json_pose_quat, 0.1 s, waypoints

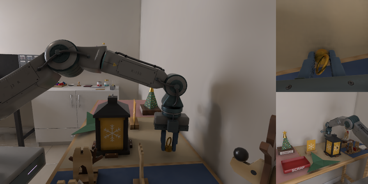R 695 99 38, -1 0 -100, 100 -3 -1, 27. Camera 579 -365 327, 0 98 -20, 100 0 3
{"arm": {"position": [0.695, 0.099, 0.038], "rotation": [0.002, -0.717, -0.697, 0.003], "gripper": 0.027}}

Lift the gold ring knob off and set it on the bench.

{"arm": {"position": [0.695, 0.098, 0.014], "rotation": [0.003, -0.715, -0.699, 0.004], "gripper": 0.000}}
